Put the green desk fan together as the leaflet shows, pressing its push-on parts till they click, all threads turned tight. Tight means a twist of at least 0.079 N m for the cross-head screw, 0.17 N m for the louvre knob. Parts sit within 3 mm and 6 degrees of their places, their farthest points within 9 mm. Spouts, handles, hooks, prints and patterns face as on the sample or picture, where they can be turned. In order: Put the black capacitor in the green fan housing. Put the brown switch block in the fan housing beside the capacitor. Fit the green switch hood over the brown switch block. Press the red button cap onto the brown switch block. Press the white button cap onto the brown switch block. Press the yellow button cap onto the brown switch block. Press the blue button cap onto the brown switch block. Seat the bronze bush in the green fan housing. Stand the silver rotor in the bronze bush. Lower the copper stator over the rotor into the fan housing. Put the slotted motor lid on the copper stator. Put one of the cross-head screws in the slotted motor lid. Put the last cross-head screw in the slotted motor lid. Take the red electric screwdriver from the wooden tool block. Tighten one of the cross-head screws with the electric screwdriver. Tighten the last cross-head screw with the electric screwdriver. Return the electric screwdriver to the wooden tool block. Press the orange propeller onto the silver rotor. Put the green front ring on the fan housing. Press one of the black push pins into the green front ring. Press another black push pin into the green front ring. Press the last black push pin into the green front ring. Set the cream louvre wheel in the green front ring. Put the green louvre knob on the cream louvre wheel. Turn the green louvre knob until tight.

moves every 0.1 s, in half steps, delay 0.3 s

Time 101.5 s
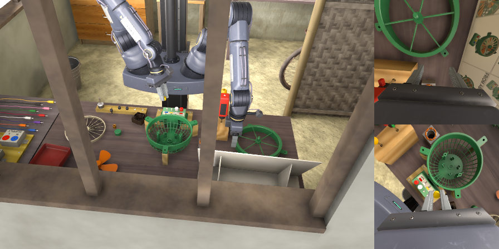C543 R480730540520597484439500421017e422614572 L554751493500600500489500401065e550630541

R504562511
R500536502
R496516501
hold
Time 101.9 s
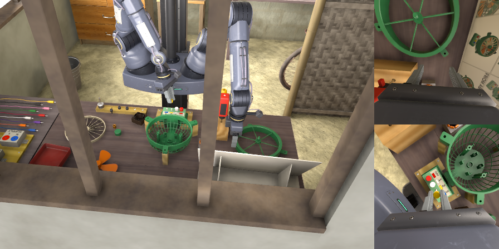C543 R486745550522597486446500416017e444616569 L554752493500600500489500401065e550630541

hold
hold
hold
hold
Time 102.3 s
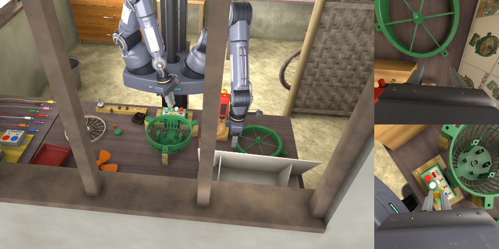C543 R486750550522597486446500416017e454618570 L554751493500600500489500401065e550630541

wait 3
R498500502
hold
hold
R498500502
hold
hold
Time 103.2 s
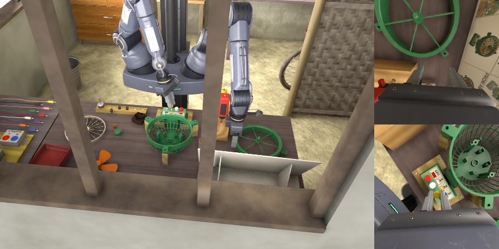C543 R486750550522597486446500416017e454618570 L554752493500600500489500401065e550630541

R498502502
R500506500
R500508500
R500510502
R500510502
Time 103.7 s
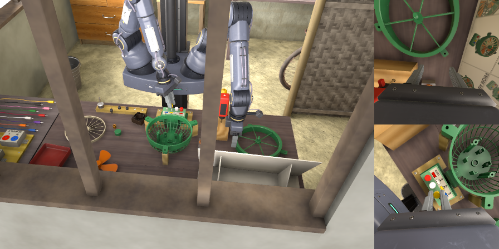C543 R486750550522597486446500416017e455618570 L554752493500600500489500401065e550630541

R500508502
R498510500
R498510500
R498510502
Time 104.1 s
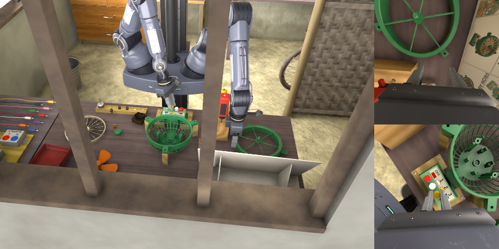C543 R486753550522597486446500416017e460620570 L554752493500600500489500401065e550630541

R498510502
R498510502
R498514502
R498516502
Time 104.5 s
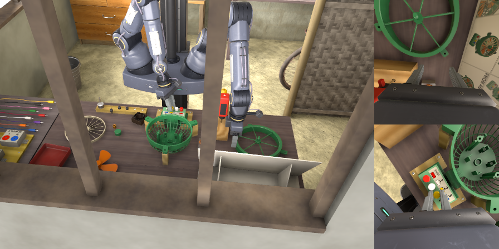C543 R486755550522597486446500416017e463622570 L554752493500600500489500401065e550630541

R498500500500500500500
R498498502
hold
hold
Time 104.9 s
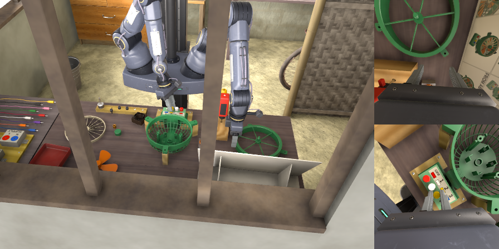C543 R486755550523596485446500416017e465622571 L554751493500600500489500401065e550630541

hold
hold
R498498500500500500510
hold
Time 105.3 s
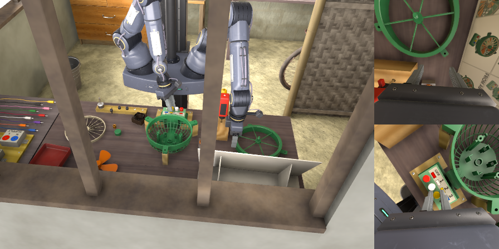C543 R486755550522596486446500416017e465622571 L554752493500600500489500401065e550630541

R498498502500500502500
hold
R498500502
R498494502
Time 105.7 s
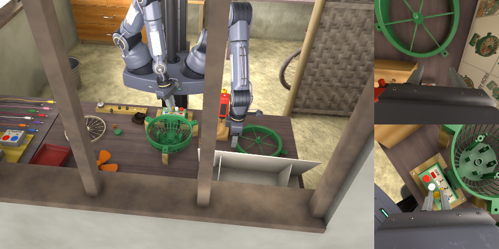C543 R486755550522597486446500416024e464622571 L554751493500600500489500401065e550630541

R498484502
R498472502
R498460502
R489458498
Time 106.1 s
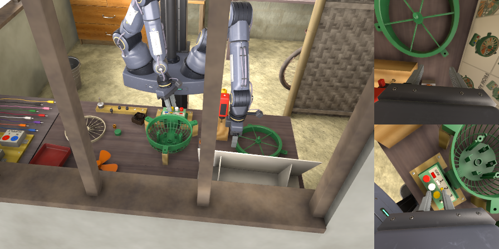C543 R486754550521597486447500416027e463622570 L554752493500600500489500401065e550630541

R475466489500500500513
R454478477502500502500
R433488463505500505500
R416492452505500505500
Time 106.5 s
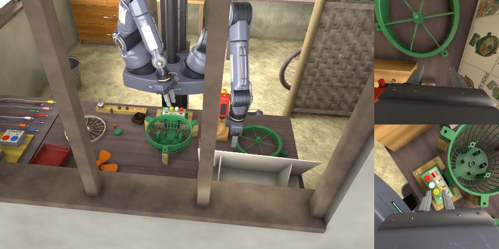C543 R485746549521597486447499416027e448617569 L554751493500600500489500401065e550630541

R410496450503500505500
R408500452503500505500
R410502450503500505500
R405502447504500507500
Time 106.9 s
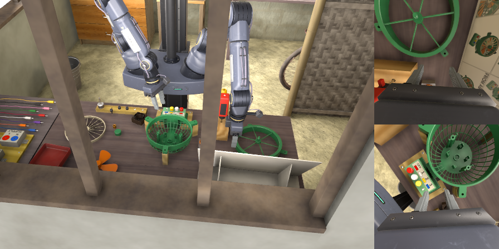C543 R470744540518598489447500415040e425619563 L554752493500600500489500401065e550630541

R408504450504500507500
R410504450504500507500
R410504450503500505500
R410502450503500505500
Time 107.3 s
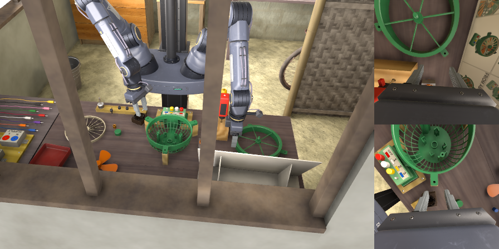C543 R450744529514599492447500415040e406623563 L554751493500600500489500401065e550630541

R410502450504500507500
R412502449502502508500
R412504449502502508500
R407506448504500507500
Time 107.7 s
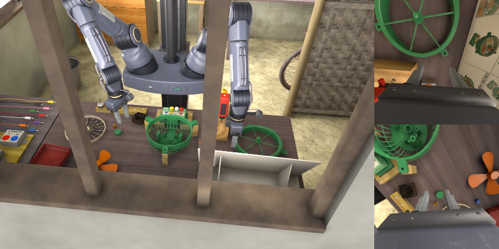C543 R430745517510599495447501415040e395628564 L554751493500600500489500401065e550630541

R410508450503500505500
R412514451503500505500
R412522451504500507500
R426534459e477552470
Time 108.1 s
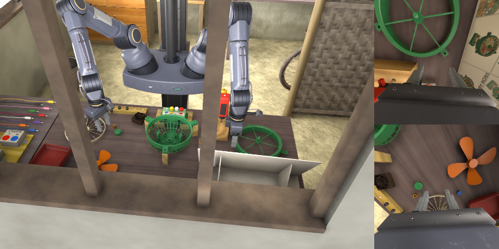C543 R410747506505600498446500416040e389633562 L554751493500600500489500401065e550630541

R447544470501500504500e480552472
R470544484
R489534494
R500520500
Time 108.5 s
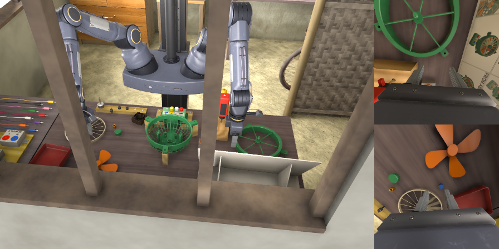C543 R393753496501600500446501416040e383643557 L554751493500600500489500401065e550630541

hold
hold
hold
hold
